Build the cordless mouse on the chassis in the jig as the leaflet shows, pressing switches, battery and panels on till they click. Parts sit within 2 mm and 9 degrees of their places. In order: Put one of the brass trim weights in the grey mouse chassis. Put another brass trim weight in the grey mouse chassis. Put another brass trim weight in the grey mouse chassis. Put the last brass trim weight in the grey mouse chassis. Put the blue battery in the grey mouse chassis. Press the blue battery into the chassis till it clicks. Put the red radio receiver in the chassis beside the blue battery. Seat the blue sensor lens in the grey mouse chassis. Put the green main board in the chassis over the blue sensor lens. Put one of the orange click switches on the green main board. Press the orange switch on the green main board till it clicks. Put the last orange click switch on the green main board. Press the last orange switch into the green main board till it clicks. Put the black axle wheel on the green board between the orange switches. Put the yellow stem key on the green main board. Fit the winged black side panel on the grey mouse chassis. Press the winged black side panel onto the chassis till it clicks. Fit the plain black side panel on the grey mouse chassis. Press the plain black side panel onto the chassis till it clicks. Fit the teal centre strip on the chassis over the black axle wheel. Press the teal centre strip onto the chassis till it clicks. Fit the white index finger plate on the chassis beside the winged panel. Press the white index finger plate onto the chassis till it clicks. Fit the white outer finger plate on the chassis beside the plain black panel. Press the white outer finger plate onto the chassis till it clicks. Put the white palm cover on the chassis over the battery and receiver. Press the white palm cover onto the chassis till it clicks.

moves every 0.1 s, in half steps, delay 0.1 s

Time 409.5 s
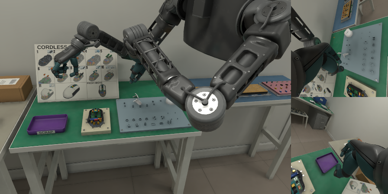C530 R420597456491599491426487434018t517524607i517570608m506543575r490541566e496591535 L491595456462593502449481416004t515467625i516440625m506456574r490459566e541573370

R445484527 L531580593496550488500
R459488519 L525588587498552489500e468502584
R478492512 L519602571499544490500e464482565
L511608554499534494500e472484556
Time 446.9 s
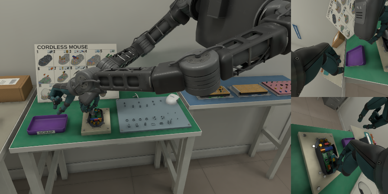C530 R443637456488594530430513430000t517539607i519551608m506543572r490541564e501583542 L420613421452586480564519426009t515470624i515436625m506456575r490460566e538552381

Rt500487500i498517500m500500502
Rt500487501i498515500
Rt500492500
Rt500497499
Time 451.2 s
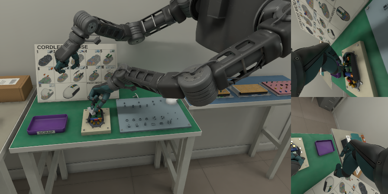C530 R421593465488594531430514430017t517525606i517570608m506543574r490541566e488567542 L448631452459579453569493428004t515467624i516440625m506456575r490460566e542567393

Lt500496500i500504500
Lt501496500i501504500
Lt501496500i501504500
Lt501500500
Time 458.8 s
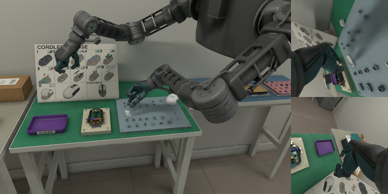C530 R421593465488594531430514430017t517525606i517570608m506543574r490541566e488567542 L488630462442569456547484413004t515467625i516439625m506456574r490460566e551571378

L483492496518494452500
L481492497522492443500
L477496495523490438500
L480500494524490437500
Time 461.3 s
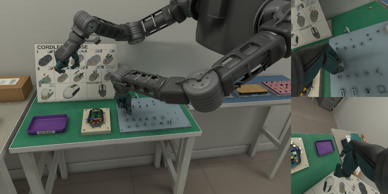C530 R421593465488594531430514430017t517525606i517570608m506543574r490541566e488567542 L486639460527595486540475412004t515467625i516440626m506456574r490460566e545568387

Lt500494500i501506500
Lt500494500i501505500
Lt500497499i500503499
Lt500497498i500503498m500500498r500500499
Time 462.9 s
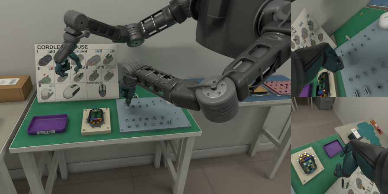C530 R426595462525596514424529442017t517525606i517570608m506543574r490541566e487568536 L484626460488599496524499403000t515461624i516445625m506456571r490460563e552568372

R543526477491522461500 L503480473507532556500
R547528475491520461500 L502486471502532556500
R551532476492520460500 L500488467501528558500
R554532475494518458500 L499492464498526558500
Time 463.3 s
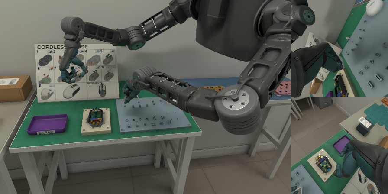C530 R435600457551586502425545451017t517525606i517570608m506543574r490541566e488571532 L483621456450587507500508400000t515461624i516445625m506456571r490460563e562568361

R555532473494518458500 L500496462496526559500
R559532471495518459500 L499498461492524561500
R559532474496516457500 L497498460491520563500
R561532475497514456500 L497500460489518562500
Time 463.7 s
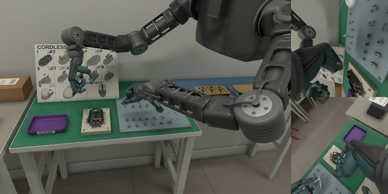C530 R446605452571570492434562457017t517525606i517570608m506543574r490541566e492576528 L482618450424564515482502402000t515461624i516445625m506456571r490460563e570566353

R563532476497514456500 L494500461488514564500
R562530478499514457500 L492500464486512562500
R562528480499512457500 L496502469486508562500
R556524483501508461500e514514497 L494498472488506556500
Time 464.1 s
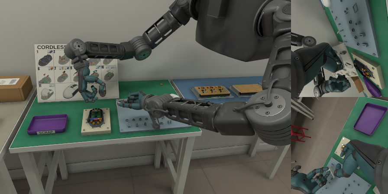C530 R461611446588543481453580463017t517525606i517570608m506543574r490541566e497582524 L480617441405522521474482405000t515461624i516445625m506456571r490460563e574563348

R542518486500506469500e507506504 L495500478490502546500
R523510493500504481500 L494496487493500529500
R511504498499502490500
L499500497500500504500
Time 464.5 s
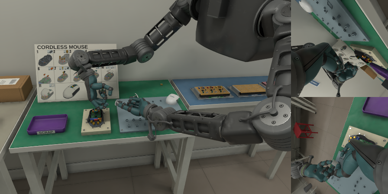C530 R470614443595522477470589465017t517525606i517570608m506543574r490541566e499584523 L479615436403493523481467408000t515461624i516445625m506456571r490460563e580568349

hold
hold
hold
hold
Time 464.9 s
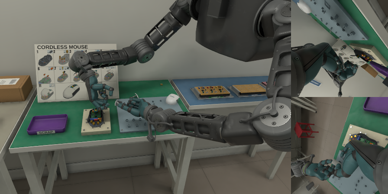C530 R470614443595521477472589465017t517525606i517570608m506543574r490541566e500585523 L479615436403491523481466408000t515461624i516445625m506456571r490460563e580568349

R507502497504500500500
R518504495508500498500e496498507
R530508490509498496500e495496511
R533508490509498496500e501500510
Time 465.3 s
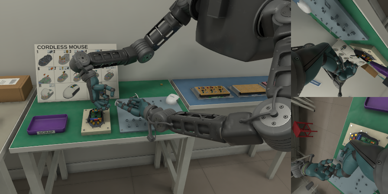C530 R473615443595521478473591468017t517525606i517570608m506543574r490541566e500585523 L479615436403491523481466408000t515461624i516445625m506456571r490460563e580568349

R530506490
R526506493 L500500500
hold
hold
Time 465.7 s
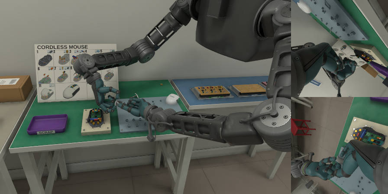C530 R479616441596520479474592471017t517525606i517570608m506543574r490541566e500585525 L479615436403491523481466408000t515461624i516445625m506456571r490460563e580568349

hold
hold
hold
R502500501494500498500
R502502501488498497500
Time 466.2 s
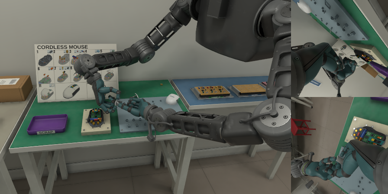C530 R479616441596520479474592471017t517525606i517570608m506543574r490541566e501586525 L479615436403491523481466408000t515461624i516445625m506456571r490460563e580568349

hold
hold
hold
hold
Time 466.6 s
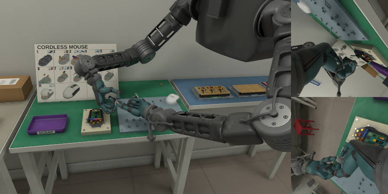C530 R479616441596518479475591466017t517525606i517570608m506543574r490541566e502586525 L479615436403491523481466408000t515461624i516445625m506456571r490460563e580568349

Rt500505500i500495500
hold
Ri500495500
Ri500495500
Rt500501500i500495500
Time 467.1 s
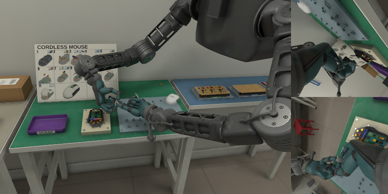C530 R479616441596518479475591466010t517529607i517565608m506543574r490541566e502586525 L479615436403491523481466408000t515461624i516445625m506456571r490460563e580568349

Ri500499500
Rt500499499i500499499m500500499
Rm500500498r500500498
Rt500501499i500497499
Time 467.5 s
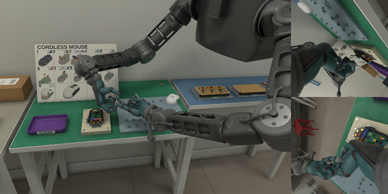C530 R479616441596518479475591466009t517529607i518563608m506543574r490541566e502586525 L479615436403491523481466408000t515461624i516445625m506456571r490460563e580568349

Rm500500498r500500498
Rm500500498
Rr500500499
hold
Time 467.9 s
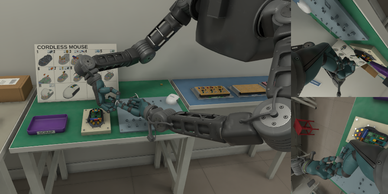C530 R479616441596518479475591466008t517529606i518561608m507543572r490541564e502586525 L479615436403491523481466408000t515461624i516445625m506456571r490460563e580568349

hold
Lt500499500i500501500
Lt500501500i500501500
Lt500502500i500498500
Lt500504500i499496500
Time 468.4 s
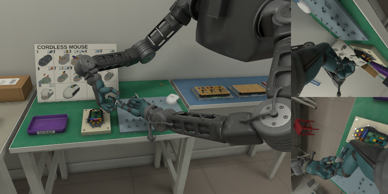C530 R479616441596518479475591466008t517529606i518561608m507543570r490541563e502586525 L479615436403491523481466408000t515462624i516445626m506456571r490460563e580568349

hold
Lt500503500m500500501r500500501
Lt500502500i500498500m500500502r500500502
hold
Lm500500502r500500502
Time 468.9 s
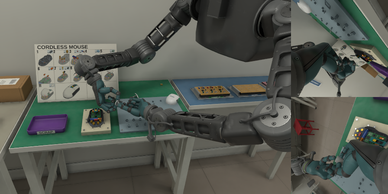C530 R479616441596518479475591466008t517530606i518561608m507543570r490541563e502586525 L479615436403491523481466408003t515466624i516441626m506456573r490460564e580568349

hold
L506500499r500500501
L517500496r500500501
L531502492
R503500499 L545504488
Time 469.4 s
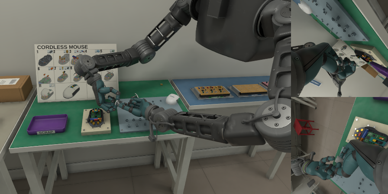C530 R479616441596518479475591466008t517530606i518561608m507543570r490541563e502586525 L480615436403491523481466408003t515466624i516440626m507456574r490460566e581568349

L540504490
L522502495
hold
L499500502
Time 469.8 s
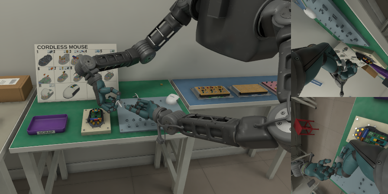C530 R479616441596518479475591466008t517530606i518561608m507543570r490541563e502586526 L487616434403491523481466408003t515466624i516440626m507456574r490460566e587568346

hold
R500500500
hold
R489496502503498507500
